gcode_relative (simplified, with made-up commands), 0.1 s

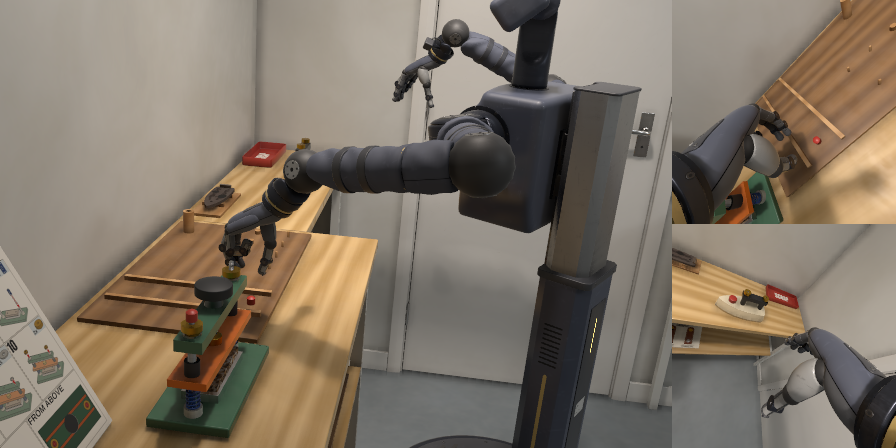R 539 -324 279, 0 0 -100, 100 1 0, 96, tips 15 -12 123, 21 106 124, 4 106 125, -13 107 122, -28 104 102. L 283 551 104, 0 0 -100, -94 -35 0, 31, tips 15 -24 125, 24 -70 125, 6 -70 126, -10 -40 66, -22 -39 59. Base. Camera -587 1397 621, 59 -74 -33, -77 -64 6

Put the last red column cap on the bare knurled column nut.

T2 G91 G1 X4.6 Y-6.5 Z-13.5 A0.0 B0.2 C-0.9 S31.4
